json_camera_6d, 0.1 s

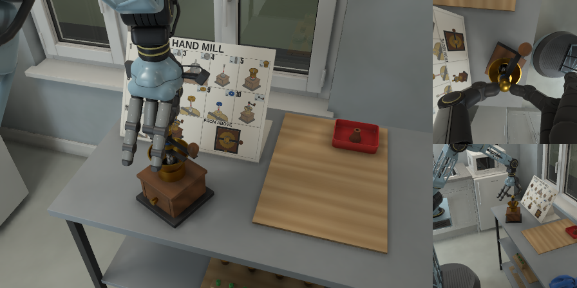R -109 -35 867, 3 75 66, -29 64 -71, 17, tips 0 -22 158, 30 119 161, 0 19 160, -30 119 162. Base. Camera 769, -3 -75 -66
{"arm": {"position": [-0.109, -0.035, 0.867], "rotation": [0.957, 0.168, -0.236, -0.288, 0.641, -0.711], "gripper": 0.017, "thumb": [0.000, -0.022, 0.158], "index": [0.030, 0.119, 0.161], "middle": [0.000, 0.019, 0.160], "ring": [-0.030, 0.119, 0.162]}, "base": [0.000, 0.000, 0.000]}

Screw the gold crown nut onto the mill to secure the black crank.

{"arm": {"position": [-0.109, -0.035, 0.867], "rotation": [0.893, 0.277, -0.356, -0.450, 0.602, -0.660], "gripper": 0.003, "thumb": [0.000, -0.016, 0.155], "index": [0.030, 0.111, 0.167], "middle": [0.000, 0.009, 0.155], "ring": [-0.030, 0.110, 0.168]}, "base": [0.000, 0.000, 0.000]}
